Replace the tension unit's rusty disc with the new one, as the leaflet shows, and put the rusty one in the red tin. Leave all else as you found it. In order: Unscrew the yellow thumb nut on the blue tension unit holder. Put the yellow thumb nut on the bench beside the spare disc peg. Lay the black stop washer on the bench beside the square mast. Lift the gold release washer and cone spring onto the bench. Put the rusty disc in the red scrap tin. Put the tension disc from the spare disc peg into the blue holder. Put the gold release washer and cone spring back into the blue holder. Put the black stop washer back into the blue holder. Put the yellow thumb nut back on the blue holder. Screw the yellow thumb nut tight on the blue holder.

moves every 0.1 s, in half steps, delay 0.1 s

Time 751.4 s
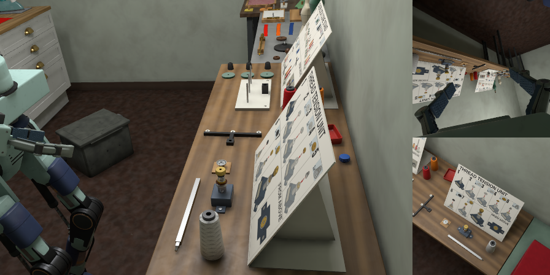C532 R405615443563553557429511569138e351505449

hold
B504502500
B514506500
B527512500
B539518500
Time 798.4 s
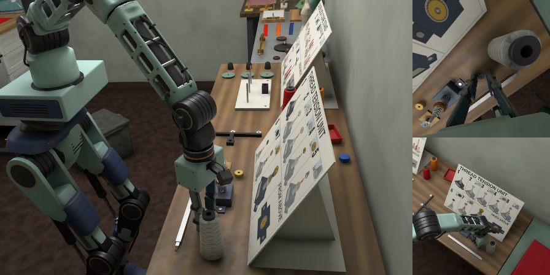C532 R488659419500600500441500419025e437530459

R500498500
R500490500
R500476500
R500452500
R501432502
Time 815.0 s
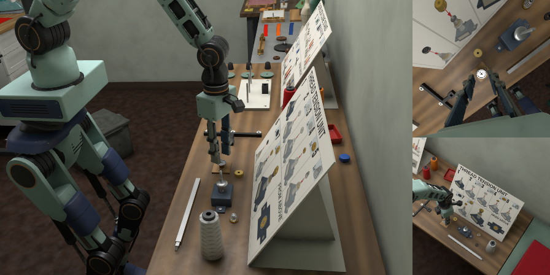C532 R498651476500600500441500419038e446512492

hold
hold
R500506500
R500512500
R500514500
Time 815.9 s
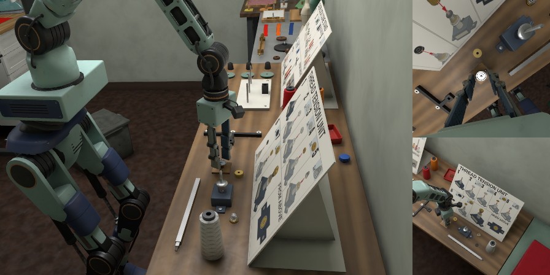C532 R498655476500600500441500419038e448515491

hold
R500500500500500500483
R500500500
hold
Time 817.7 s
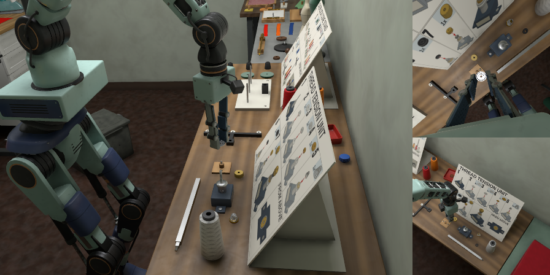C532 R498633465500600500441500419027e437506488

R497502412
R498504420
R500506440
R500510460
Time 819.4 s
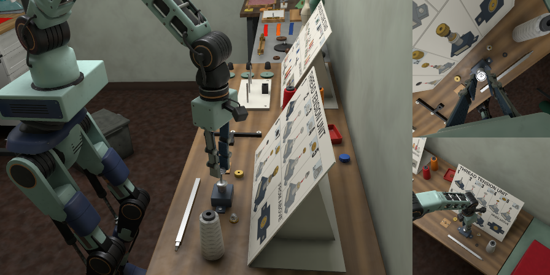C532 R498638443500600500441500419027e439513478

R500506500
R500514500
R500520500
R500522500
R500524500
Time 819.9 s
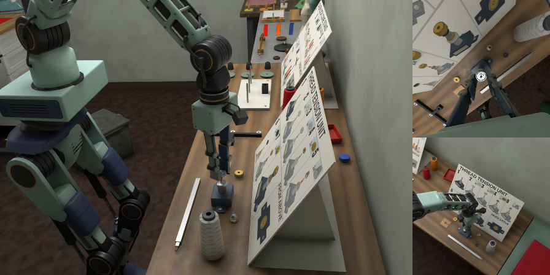C532 R498641443500600500441500419027e440515477

R500524500
R500518500
R500512500500500500510
R500506500500500500508
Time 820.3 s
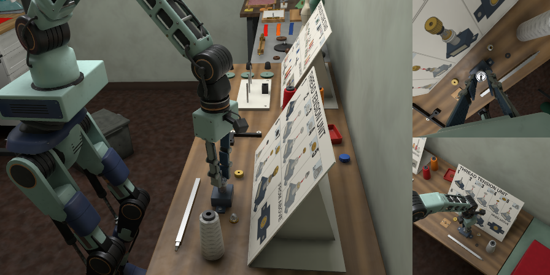C532 R498645443500600500441500419027e442517476

hold
hold
R500498500
R500490500
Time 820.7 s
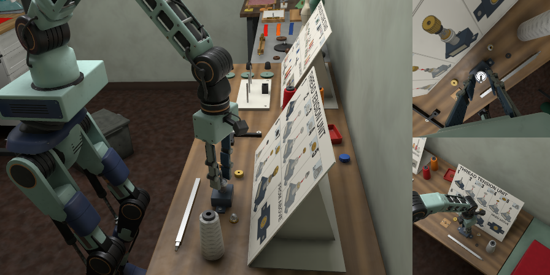C532 R498646443500600500441500419035e442517476

R500480500
R500462497
R502450493
R510452473
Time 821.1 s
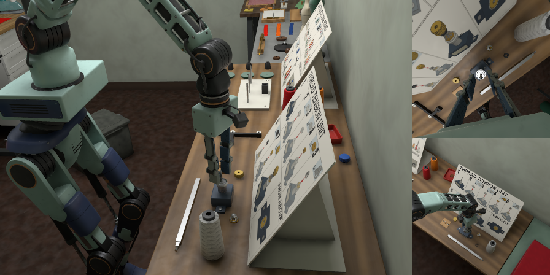C532 R498638442500600500441500419035e439514478

R515468449
R519496431
R522524426
R519552441
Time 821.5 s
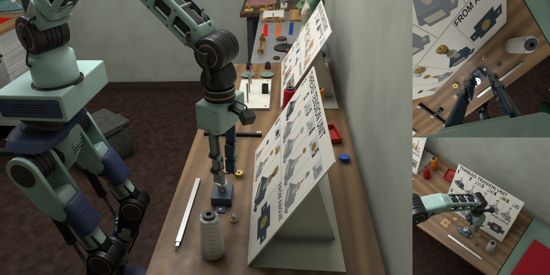C532 R502636429500600500441500419035e441521471

R511570462
R506572481
R502562493
R502540499
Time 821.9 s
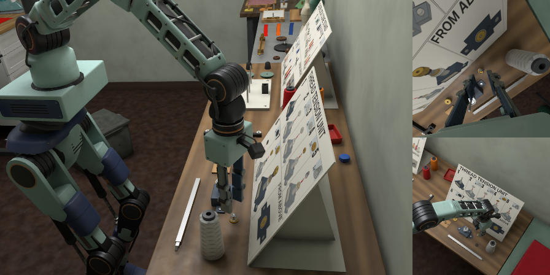C532 R504651424499600500441500419035e445532466

R500524500
hold
R498504501
hold
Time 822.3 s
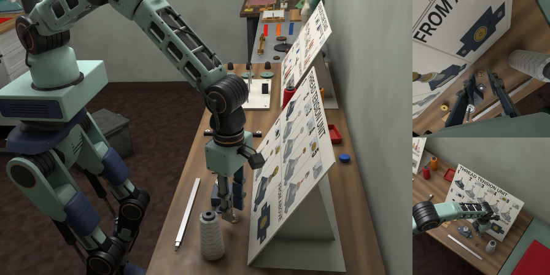C532 R504654424500600500441500419035e446534466

hold
R500508500
R500516500
R500522500
R500520500
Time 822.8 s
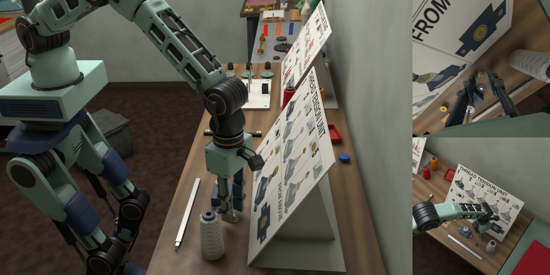C532 R504656424500600500441500419035e446535465

R500516500
R500512500
hold
hold
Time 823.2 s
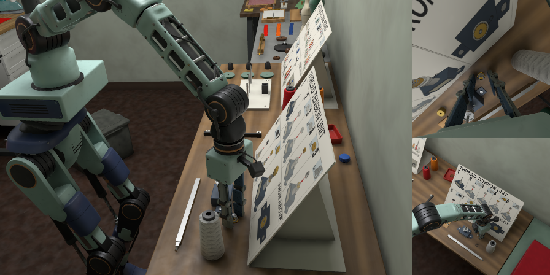C532 R504659424500600500441500419035e447537465

R500504500500500500480
hold
hold
hold
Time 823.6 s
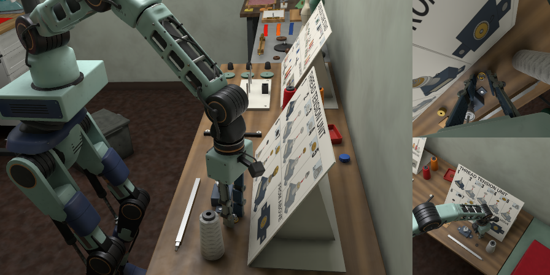C532 R504659424500600500441500419021e447537465

hold
hold
R499500498
R499492498500500500490
R500480500
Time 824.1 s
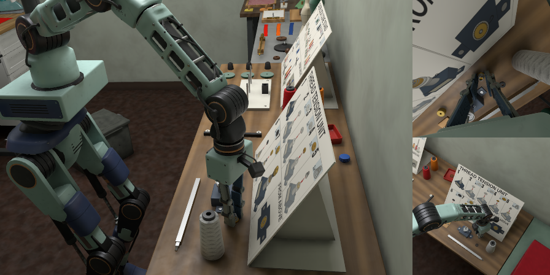C532 R504659424500600500441500419021e447537465

R501458502
R501440502e485466504
R500422503
R497414510
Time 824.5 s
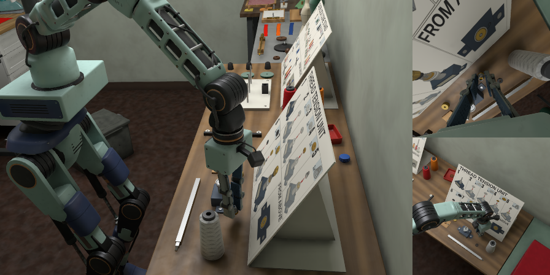C532 R504649424500600500441500419020e443529467

R493420530
R487438550
R480466564
R477488569
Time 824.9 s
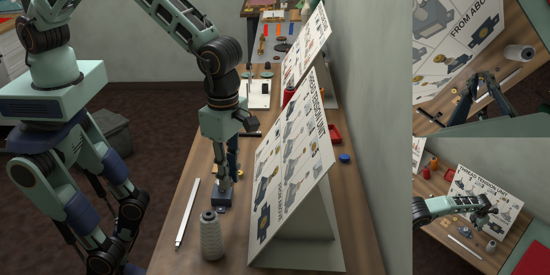C532 R501634431501600499441500419020e439516474

R483504558
R489510538
R494514519
R499514508
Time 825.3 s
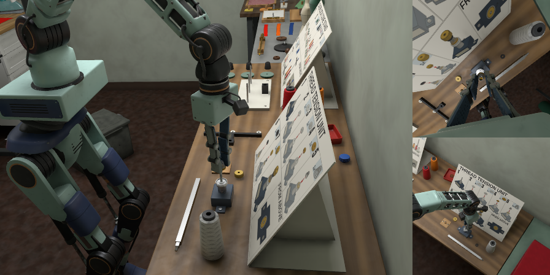C532 R498634442500600500441500419020e438512478

hold
hold
R499500498
hold
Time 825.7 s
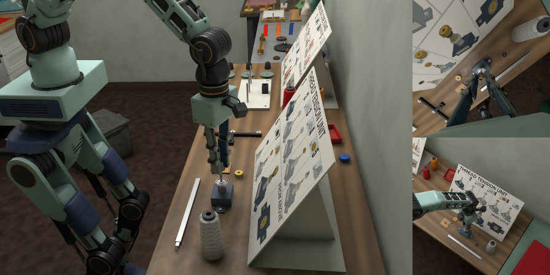C532 R498636443500600500441500419020e438512478

hold
hold
R500504500
R498508501
R498508501
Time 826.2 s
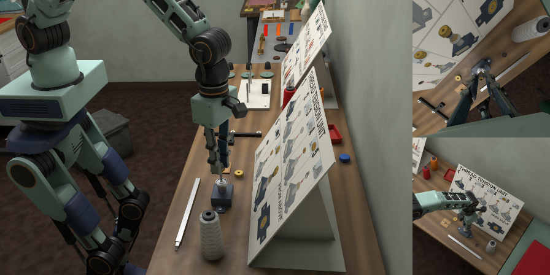C532 R498636443500600500441500419020e438513478

R500508500
hold
R500502500
hold
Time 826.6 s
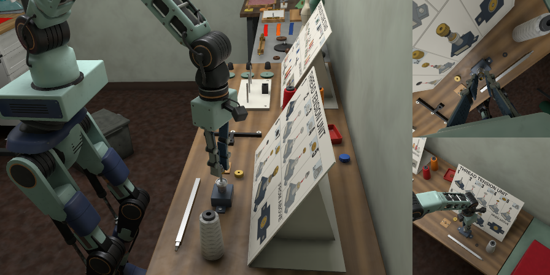C532 R498638443500600500441500419020e439513478

hold
R500508500
R500518500
R500526500
R500526500
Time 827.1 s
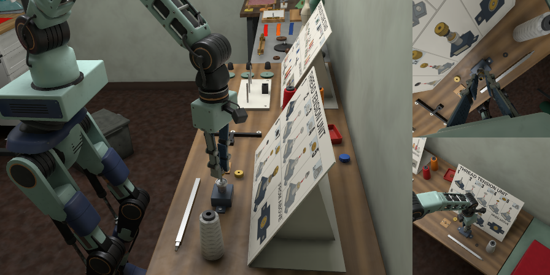C532 R498640443500600500441500419020e440515477

R500522500
R500516500500502500512
R500508500
R500504500500500500500
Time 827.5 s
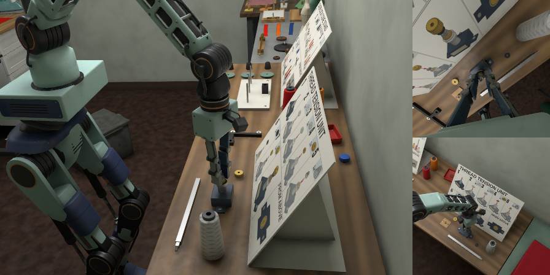C532 R498645443500600500441500420027e441517476

hold
R500498500
R500488500
R500478500
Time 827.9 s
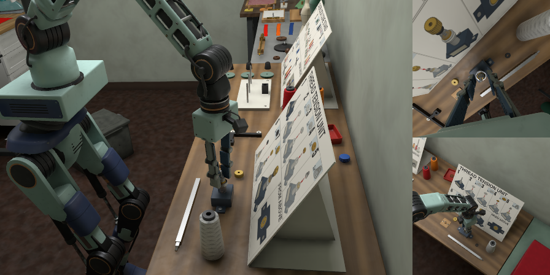C532 R498644443500600500441500419033e441516476

R498460494
R494448485
R483458460
R474478435
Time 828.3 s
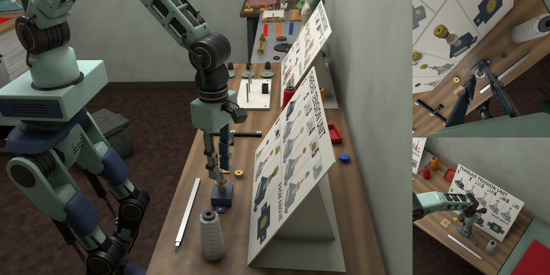C532 R497636441500600500441500419033e437512476

R468502417
R468522417
R474548435
R482572456
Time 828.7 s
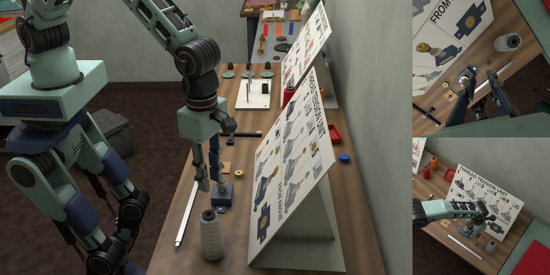C532 R490637423500600500441500419033e435518467

R492578479
R497566492
R497546500
R500528500
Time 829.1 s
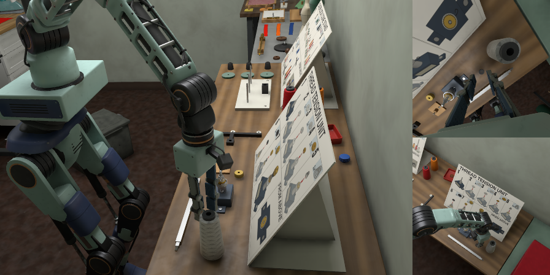C532 R488652419500600500441500419033e438527462

hold
R500504500
hold
hold
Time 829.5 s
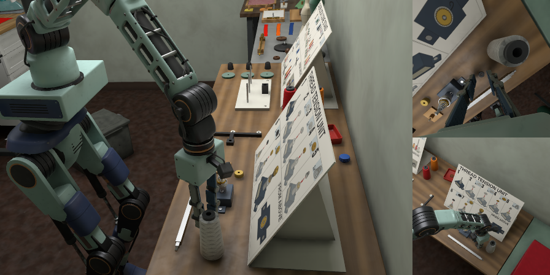C532 R488655419500600500441500419033e438528462

R500506500
R498512501
R498516501
R500518500
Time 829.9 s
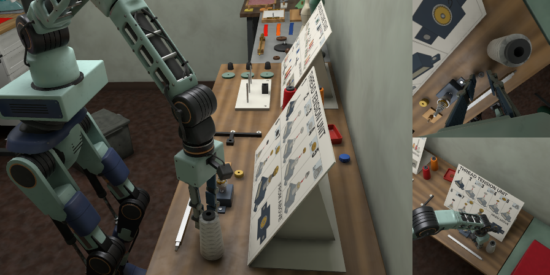C532 R488657419500600500441500419033e439529462

R500516500
R500510500
hold
hold
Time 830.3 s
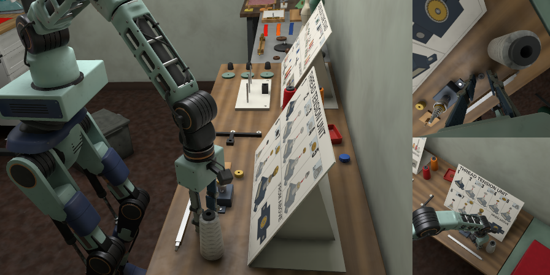C532 R488659419500600500441500419033e439530461

R500504500500500500490
R500504500500500500490
R500504500500500500490
R499504498500500500486
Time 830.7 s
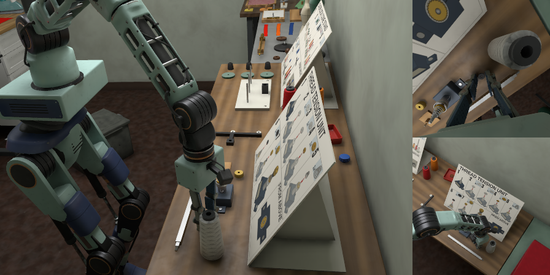C532 R488659419500600500441500419022e439530461

hold
R500502500
hold
hold
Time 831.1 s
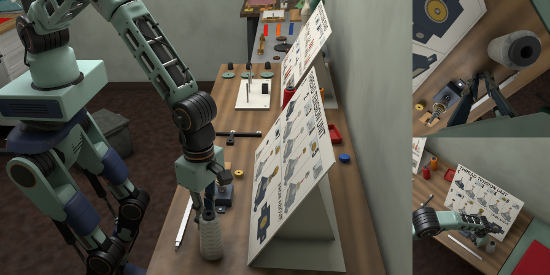C532 R488659419500600500441500419017e439530461

R500500500
R500492500
R500478500
R500452500
R501432502
R503416508
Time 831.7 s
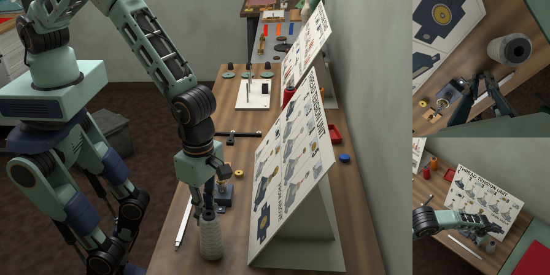C532 R488652419501600500441500419017e437524464

R508410517
R518424541
R528446564e499464538
R534474579e507474540
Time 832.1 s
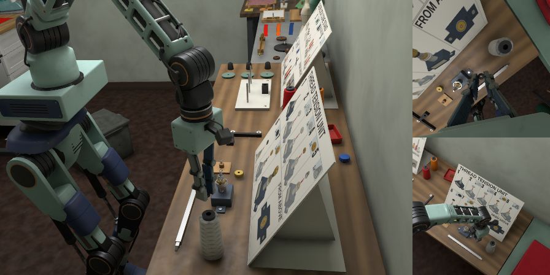C532 R491635426501600500441500419017e434514471

R534492579e515484536
R526506563e516494528
R518512544e513500518
R509514523e509504506
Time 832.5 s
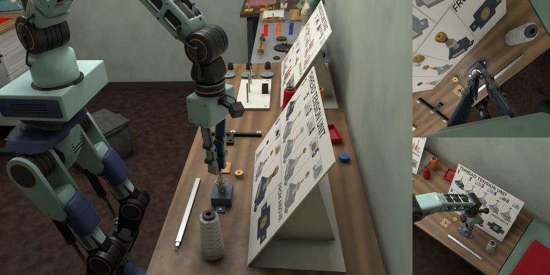C532 R497634441500600500441500419017e437512478

R504512509e506506498
R501508502
hold
hold
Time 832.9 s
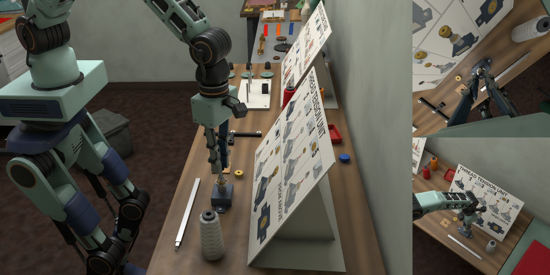C532 R498636443500600500441500419017e438512478

R498504501
R498506501
R500508500
R500508500
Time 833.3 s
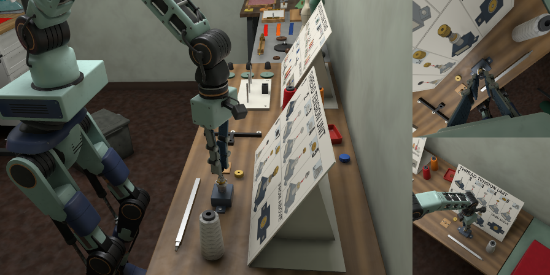C532 R498637443500600500441500419017e438513478

R500506500
hold
hold
R499506498
R499510498
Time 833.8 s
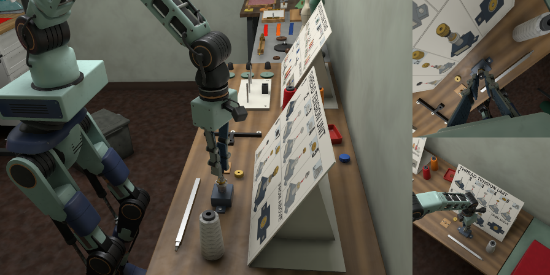C532 R498638443500600500441500419017e439513477

R500512500
R500510500500500500519
hold
hold
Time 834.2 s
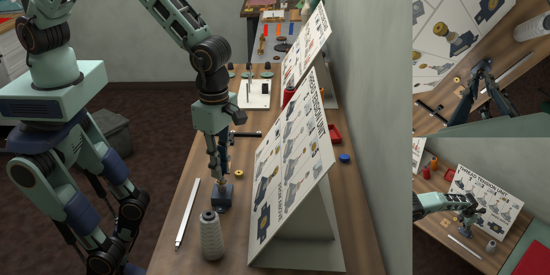C532 R498640443500600500441500419017e439514477

hold
hold
hold
hold
hold
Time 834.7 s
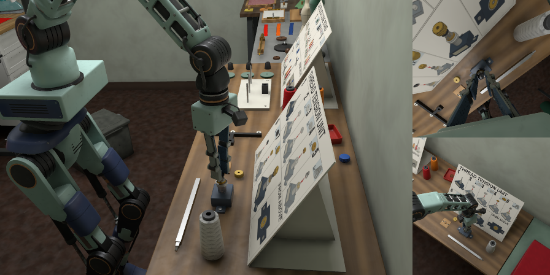C532 R498640443500600500441500419032e439514477

hold
R500492500
R502482503
R508472514
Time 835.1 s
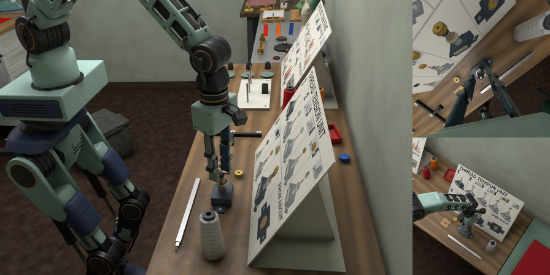C532 R498639443500600500441500419036e439513477

R515468531
R527476553
R537492570
R540514575
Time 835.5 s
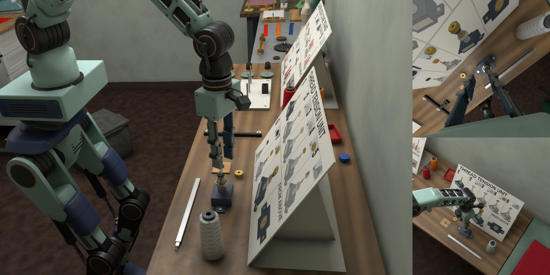C532 R502634451501600500441500419036e440511483

R537532570
R528556551
R518572531500500500500
R506572515
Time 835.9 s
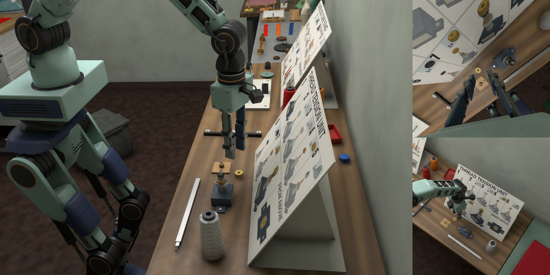C532 R509642465500600500441500419036e448517488

R501558504
R500538500
R500522500
R500510500
